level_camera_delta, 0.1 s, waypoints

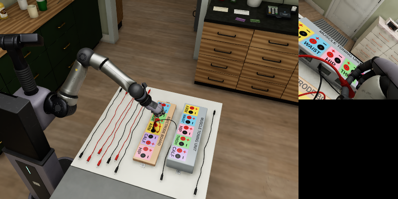R 51 995 917, 7 98 18, 92 1 -39, 0, tips 15 30 90, 16 48 92, 6 38 53, -9 36 47. Base. Camera 1185, 0 69 72, 100 -1 0

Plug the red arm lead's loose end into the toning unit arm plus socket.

R561492552526500489499t503522485i505478481m500500500r500499500 B500500500
